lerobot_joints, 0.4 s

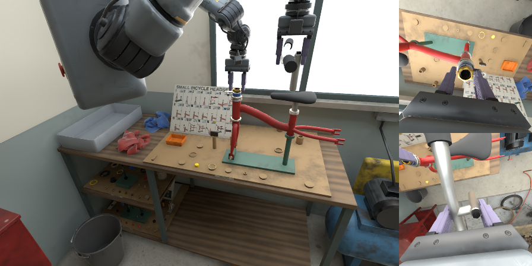R joints 138 30 -131 96 -73 38 -73, 515 -240 539, 0 0 -100, 64 -77 1, 61. L joints 122 -1 -131 88 -49 33 -141, 509 2 390, 0 0 -100, -64 77 0, 43. Torso joints 521. Base. Camera -79 -694 698, 42 75 -50, 85 -52 -6
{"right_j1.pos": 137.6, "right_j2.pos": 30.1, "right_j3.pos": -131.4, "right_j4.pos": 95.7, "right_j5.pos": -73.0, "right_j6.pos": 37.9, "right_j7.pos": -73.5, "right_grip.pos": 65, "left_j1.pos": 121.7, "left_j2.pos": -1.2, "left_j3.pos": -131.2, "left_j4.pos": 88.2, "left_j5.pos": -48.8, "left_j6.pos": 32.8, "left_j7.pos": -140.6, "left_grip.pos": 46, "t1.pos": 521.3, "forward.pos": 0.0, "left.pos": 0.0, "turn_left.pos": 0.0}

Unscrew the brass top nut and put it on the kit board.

{"right_j1.pos": 137.7, "right_j2.pos": 30.1, "right_j3.pos": -131.4, "right_j4.pos": 95.6, "right_j5.pos": -73.1, "right_j6.pos": 38.1, "right_j7.pos": -73.7, "right_grip.pos": 54, "left_j1.pos": 121.7, "left_j2.pos": -1.3, "left_j3.pos": -131.2, "left_j4.pos": 88.1, "left_j5.pos": -48.9, "left_j6.pos": 32.8, "left_j7.pos": -140.4, "left_grip.pos": 6, "t1.pos": 521.5, "forward.pos": 0.1, "left.pos": 0.2, "turn_left.pos": 0.0}
